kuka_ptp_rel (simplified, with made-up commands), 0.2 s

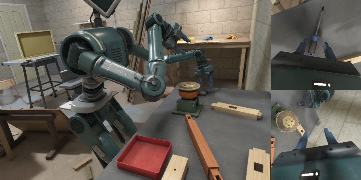R joints 63 5 -45 121 -142 100 113, 436 69 1106, 60 54 -59, 28 55 79, 56. L joints 45 40 -36 82 49 -90 -113, 564 325 823, 24 -1 -97, 70 -69 18, 55. Torso joints 358. Base. Camera 464 -837 1227, -30 89 -34, 95 28 -10

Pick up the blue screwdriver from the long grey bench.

L: PTP_REL {A1 0.31, A2 -0.28, A3 -0.58, A4 -1.33, A5 0.70, A6 -0.04, A7 -2.63}
